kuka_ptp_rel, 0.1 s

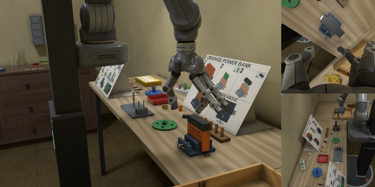R joints 87 29 28 129 -39 30 14, 254 -364 980, 2 -2 -100, 57 -82 3, 62, tips 0 -44 176, 30 121 161, 0 41 178, -30 121 161. Torso joints 885. Camera -176 -1085 1259, 34 90 -27, 93 -36 -3

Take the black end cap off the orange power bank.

PTP_REL {A1 0.34, A2 0.95, A3 2.36, A4 -0.66, A5 -2.63, A6 1.59, A7 -6.23}
GRIP(62.2)
